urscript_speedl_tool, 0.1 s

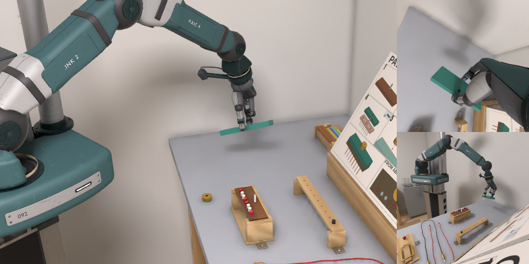R 85 694 1429, 3 93 -37, 37 34 86, 25, tips 15 19 124, 15 73 125, 6 44 63. Base. Camera 837, -3 44 90, 100 6 0

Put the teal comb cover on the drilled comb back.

speedl(in_tool([-0.008, -0.053, 0.001, 0.22, -0.28, -0.57]), a=5)
rq_move(230)
set_thumb([0.000, 0.000, 0.000])
set_index([0.000, 0.000, 0.000])
set_middle([0.000, 0.000, 0.000])
set_base([0.000, 0.000, 0.00])
